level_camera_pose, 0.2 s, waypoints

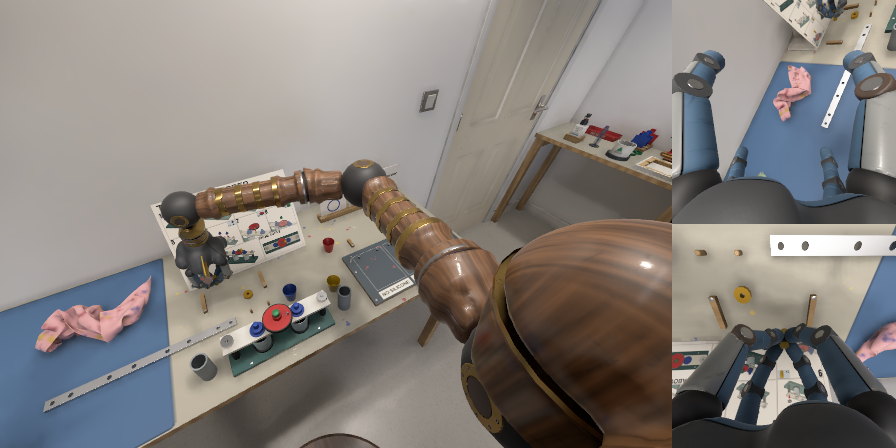R -366 655 465, -8 99 6, -96 -10 28, 11, tips 0 -14 178, 15 0 179, 0 17 178, -16 0 178. L -717 445 117, 15 54 83, 99 -12 -10, 195, tips 0 110 179, 110 0 179, 0 -110 179, -110 0 179. Base. Camera 755, 0 68 73, 100 0 0
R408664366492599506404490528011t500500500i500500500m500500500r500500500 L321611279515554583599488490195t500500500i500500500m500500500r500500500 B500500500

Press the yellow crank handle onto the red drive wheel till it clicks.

R414653364482597514406478527000t500521486i467500476m500469478r532499477
